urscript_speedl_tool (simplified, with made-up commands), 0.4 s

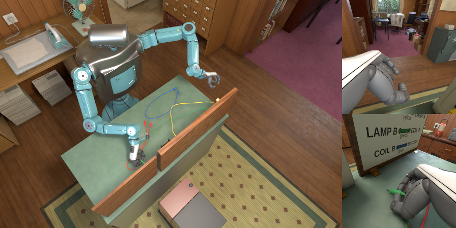R -125 1292 419, 45 86 -25, -49 0 -87, 2, tips 18 33 106, 19 56 107, 6 44 72. L 366 1135 912, 52 71 -48, -68 1 -73, 14, tips 17 -26 107, 17 -68 108, 6 -43 75. Base. Camera 1294, 4 86 51, 100 -4 0

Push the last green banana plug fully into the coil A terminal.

right: speedl(in_tool([0.018, -0.009, -0.051, 0.03, 0.01, 0.03]), a=5)
right: rq_move(255)
right: set_thumb([0.000, 0.003, 0.000])
right: set_index([0.000, -0.003, 0.001])
right: set_middle([0.000, 0.002, -0.006])
left: speedl(in_tool([0.000, 0.000, 0.000, 0.00, 0.00, 0.00]), a=5)
left: rq_move(216)
left: set_thumb([0.000, 0.000, 0.000])
left: set_index([0.000, 0.000, 0.000])
left: set_middle([0.000, 0.000, 0.000])
set_base([0.000, 0.000, 0.000])
